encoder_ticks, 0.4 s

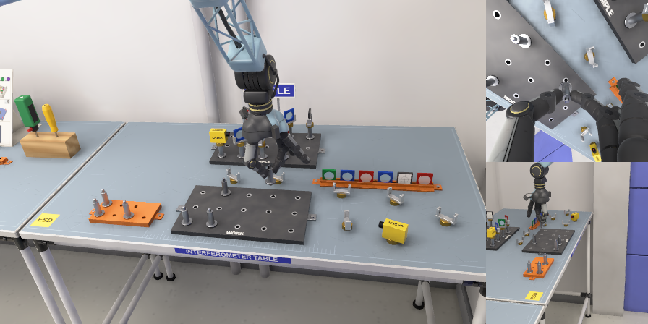R joints 44 80 14 65 -26 35 40, 715 -494 109, 3 -6 -100, 49 -87 6, 10, tips 0 -19 175, 30 99 175, 0 15 177, -30 101 174. Torso joints 921. Base. Camera -279 -472 737, 85 4 -52, -1 -100 -10
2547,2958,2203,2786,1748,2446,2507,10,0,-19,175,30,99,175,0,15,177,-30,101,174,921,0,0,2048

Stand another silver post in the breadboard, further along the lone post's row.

2546,2984,2200,2762,1744,2437,2505,0,0,-8,171,30,99,175,0,-3,170,-30,107,171,921,0,0,2048
